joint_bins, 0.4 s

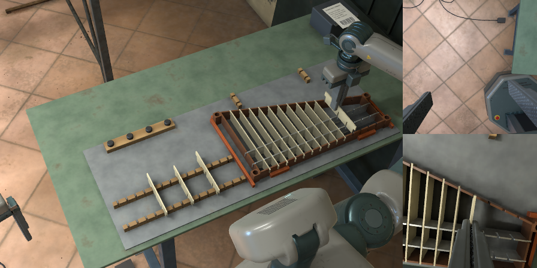R joints 112 91 -108 103 -89 94 25, 435 -627 70, 0 0 -100, -21 -98 0, 2. L joints 129 61 -109 112 -68 97 -131, 505 363 238, 0 0 -100, 0 -100 0, 128. Torso joints 631. Base. Camera -139 324 1257, 49 -38 -79, -61 -79 0

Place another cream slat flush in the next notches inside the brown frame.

123 128 126 129 126 121 128 0 128 128 128 128 128 128 128 255 128 128 128 128
